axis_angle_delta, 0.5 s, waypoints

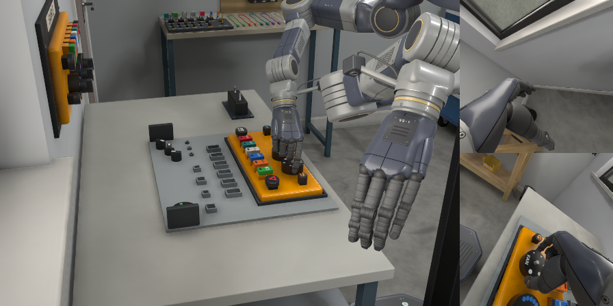R 388 -79 54, -1 0 -100, 15 99 0, 32, tips 15 15 124, 15 80 125, 7 45 63, -10 42 56, -22 42 51. L 473 505 282, 0 0 -100, -73 -68 0, 96, tips 15 12 123, 21 -106 124, 4 -106 125, -13 -107 122, -28 -104 102. Base. Camera 785 1051 673, -18 -88 -45, -98 21 -1

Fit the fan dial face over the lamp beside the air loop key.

right position: -0.1 0.0 -0.6; rotation: 0.62 -0.69 -0.37 0.1; gripper: 1.7; thumb: 0.2 3.2 -0.8; index: 0.4 -3.2 -0.8; middle: 0.0 0.0 0.0; ring: 0.0 0.0 0.0; little: 0.1 0.0 0.0
left position: 0.0 0.0 0.0
base: 0.0 0.0 0.0
